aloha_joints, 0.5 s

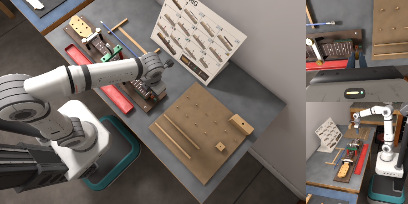R joints 20 3 110 0 67 -20, 448 -140 132, 0 0 -100, 0 -100 0, 11. Torso joints 355. Camera 251 -363 891, 20 23 -95, 72 -70 -2
[0.348, 0.046, 1.926, 0.002, 1.167, -0.351, 0.10, 0.355]

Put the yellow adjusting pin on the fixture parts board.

[0.563, 0.202, 1.693, 0.002, 1.246, -0.565, 0.00, 0.355]
